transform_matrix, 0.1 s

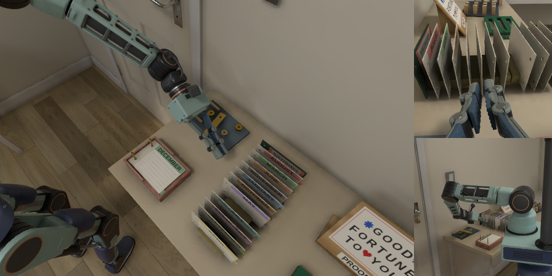R 357 -513 102, -45 -76 -47, -89 38 25, 8. Base. Camera 56 -579 676, 49 17 -86, 35 -94 2
matrix: 0.014 -0.892 -0.452 0.357 -0.530 0.377 -0.759 -0.513 0.848 0.250 -0.468 0.102; gripper: 0.008
base: 0.000 0.000 0.000

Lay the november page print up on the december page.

matrix: -0.113 -0.914 -0.390 0.359 -0.491 0.393 -0.778 -0.539 0.864 0.104 -0.493 0.089; gripper: 0.009
